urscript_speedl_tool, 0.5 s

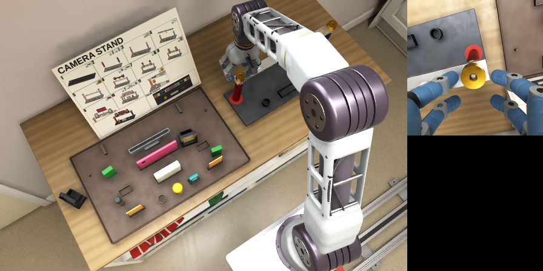R 114 916 555, -1 100 0, -94 -1 -33, 40, tips 18 -28 147, 18 28 146, -18 28 146, -18 -28 147. Camera 1097, 0 94 34, 100 0 0

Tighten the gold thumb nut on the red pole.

speedl(in_tool([0.016, 0.030, 0.002, 0.00, 0.00, -2.04]), a=5)
rq_move(174)
set_thumb([0.000, 0.000, 0.000])
set_index([0.000, 0.000, 0.000])
set_middle([0.000, 0.000, 0.000])
set_ring([0.000, 0.000, 0.000])
